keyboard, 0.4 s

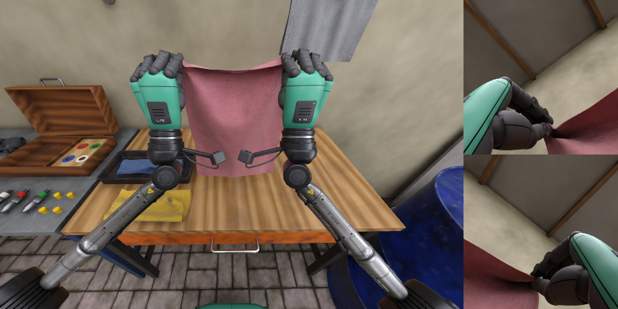R 111 65 355, -1 -37 93, -1 -93 -37, 0, tips 15 45 124, 22 53 126, 4 49 126, -13 47 121, -28 49 109. L -111 66 353, 1 -37 93, 0 93 37, 0, tips 17 -44 125, 23 -54 127, 7 -46 125, -13 -47 122, -28 -49 110. Base. Head 0 34. Camera 1311, 0 66 75, 100 0 0

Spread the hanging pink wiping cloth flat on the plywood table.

-
